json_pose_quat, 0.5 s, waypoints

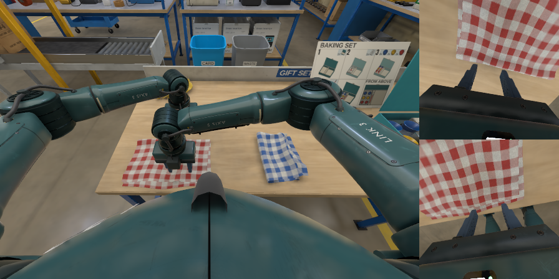R 351 97 82, 0 1 -100, 0 -100 -1, 54. L 517 95 83, -1 -2 -100, -1 100 -2, 52. Base. Head 0 52. Camera 105 0 545, 62 0 -78, 0 -100 0
{"right": {"position": [0.351, 0.097, 0.082], "rotation": [0.003, -1.000, 0.002, 0.000], "gripper": 0.054}, "left": {"position": [0.517, 0.095, 0.083], "rotation": [0.004, 0.006, -1.000, 0.009], "gripper": 0.052}, "base": [0.000, 0.000, 0.000], "head": [-0.001, 0.899]}

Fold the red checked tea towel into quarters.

{"right": {"position": [0.351, 0.096, 0.082]}, "base": [0.003, -0.058, 0.002], "head": [-0.004, 0.899]}
